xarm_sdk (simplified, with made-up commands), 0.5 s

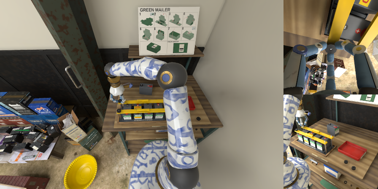R 475 284 991, 0 -1 -100, -97 25 0, 21, tips 0 -18 145, 16 9 145, -16 9 145. Base. Camera 20 149 1549, 67 -3 -74, -4 -100 0
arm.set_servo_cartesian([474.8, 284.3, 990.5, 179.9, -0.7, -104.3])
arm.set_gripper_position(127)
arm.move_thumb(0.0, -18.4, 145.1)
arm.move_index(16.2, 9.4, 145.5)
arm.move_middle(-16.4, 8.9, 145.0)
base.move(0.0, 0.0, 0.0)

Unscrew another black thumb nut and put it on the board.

arm.set_servo_cartesian([474.9, 283.5, 991.1, 179.9, -0.4, -66.6])
arm.set_gripper_position(40)
arm.move_thumb(0.0, -8.6, 140.2)
arm.move_index(0.8, 0.0, 137.0)
arm.move_middle(0.6, 4.9, 138.0)
base.move(-0.1, 0.0, 0.0)
